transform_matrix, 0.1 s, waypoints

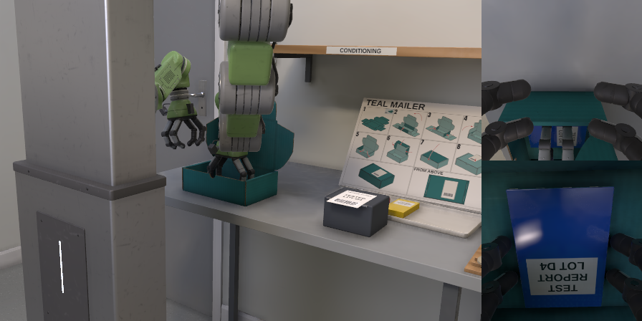R 480 160 819, 0 0 -100, 0 100 0, 87, tips 19 -52 146, 18 51 146, -18 51 146, -18 -52 146. L 489 344 906, 0 -19 -98, 100 -3 0, 49, tips 18 33 131, 18 -33 131, -18 -32 131, -18 32 132. Base. Camera -608 -703 1211, 78 59 -22, 61 -79 2
right matrix: -1.000 0.004 -0.001 0.480 0.004 1.000 0.000 0.160 0.001 0.000 -1.000 0.819; gripper: 0.087; thumb: 0.019 -0.052 0.146; index: 0.018 0.051 0.146; middle: -0.018 0.051 0.146; ring: -0.018 -0.052 0.146
left matrix: 0.026 1.000 -0.004 0.489 0.982 -0.026 -0.186 0.344 -0.186 0.001 -0.983 0.906; gripper: 0.049; thumb: 0.018 0.033 0.131; index: 0.018 -0.033 0.131; middle: -0.018 -0.032 0.131; ring: -0.018 0.032 0.132
base: 0.000 0.000 0.000

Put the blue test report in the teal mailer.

right matrix: -1.000 0.003 -0.003 0.479 0.003 1.000 -0.004 0.161 0.003 -0.004 -1.000 0.850; gripper: 0.095; thumb: 0.019 -0.055 0.146; index: 0.018 0.056 0.146; middle: -0.018 0.056 0.146; ring: -0.018 -0.056 0.146
left matrix: 0.021 1.000 0.001 0.489 0.982 -0.020 -0.186 0.344 -0.186 0.005 -0.983 0.907; gripper: 0.050; ring: -0.018 0.031 0.132
